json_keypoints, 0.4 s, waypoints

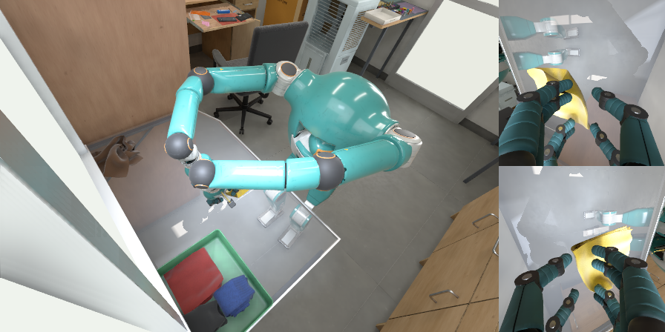R 510 -156 870, -39 9 -92, -91 10 40, 29, tips 0 -23 145, 12 22 147, -12 22 146. L 514 -73 871, -40 -4 -91, 91 -11 -40, 28, tips 0 24 146, 12 -21 147, -12 -22 147. Base. Camera 814 227 1574, -50 -38 -78, -71 69 12
{"right": {"points": [556.5, -167.0, 980.3, 531.8, -158.8, 860.6, 487.5, -153.7, 880.0], "thumb": [0.0, -23.5, 145.1], "index": [11.5, 22.3, 146.7], "middle": [-11.5, 22.2, 146.5]}, "left": {"points": [562.0, -68.2, 980.8, 535.8, -75.8, 861.5, 491.7, -70.6, 880.6], "thumb": [0.0, 23.6, 145.8], "index": [11.5, -21.5, 146.6], "middle": [-11.5, -22.3, 146.8]}, "base": [0.0, 0.0, 0.000]}

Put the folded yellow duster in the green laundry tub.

{"right": {"points": [563.0, -178.1, 1022.6, 540.0, -171.1, 902.6, 495.5, -165.0, 921.3], "index": [11.5, 22.5, 146.8], "middle": [-11.5, 22.5, 146.7]}, "left": {"points": [569.3, -68.6, 1020.0, 543.7, -75.4, 900.5, 499.4, -70.2, 919.5], "thumb": [0.0, 24.3, 145.9], "index": [11.5, -21.1, 146.6], "middle": [-11.5, -22.6, 147.1]}, "base": [0.0, 0.1, 0.000]}
